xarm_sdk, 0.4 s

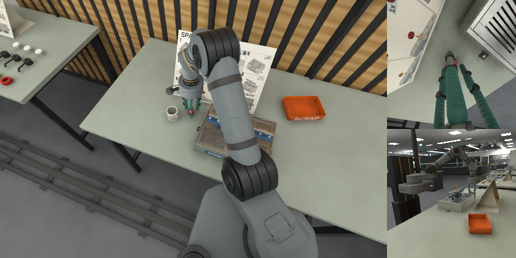R 484 385 848, 0 0 -100, -23 -97 0, 46. Base. Camera 3 193 1579, 46 17 -87, 35 -94 0
arm.set_servo_cartesian([484.2, 385.2, 848.0, -180.0, -0.2, -13.2])
arm.set_gripper_position(307)
base.move(0.0, 0.0, 0.0)

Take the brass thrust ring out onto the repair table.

arm.set_servo_cartesian([477.3, 362.7, 929.5, -180.0, 0.1, -15.0])
base.move(0.1, 0.2, 0.0)
